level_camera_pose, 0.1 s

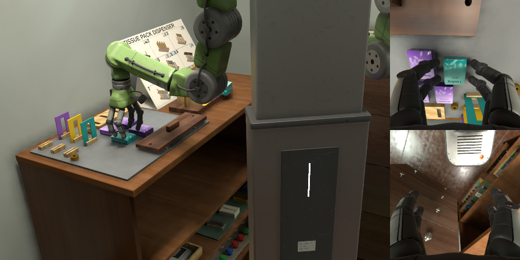R 370 523 1436, 0 100 0, -100 0 -2, 126, tips 18 -74 147, 18 74 147, -18 74 147, -18 -74 147. L -267 619 1418, -3 100 2, -54 0 -84, 54, tips 18 35 147, 18 -36 147, -18 -36 147, -18 36 147. Base. Camera 672, -3 41 91, 100 7 0
R592631609500600500400500498126t500500500i500500500m500500500r500500500 L433655605497600502446500416054t500500500i500500500m500500500r500500500 B500500500

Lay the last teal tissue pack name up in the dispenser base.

L430654607499600501446500416033t500487500i500512500m500513500r500488500
